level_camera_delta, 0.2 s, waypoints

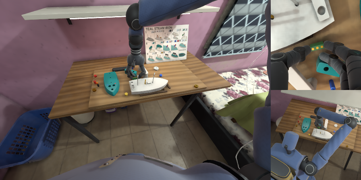R 1 430 521, 0 100 0, -97 0 26, 23, tips 0 -23 176, 15 27 178, -15 20 176. Base. Head 3 48. Camera 479, 0 75 67, 100 0 0

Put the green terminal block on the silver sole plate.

R500484500500500499485t500507498i500489497m500497500 B500500499 E500500
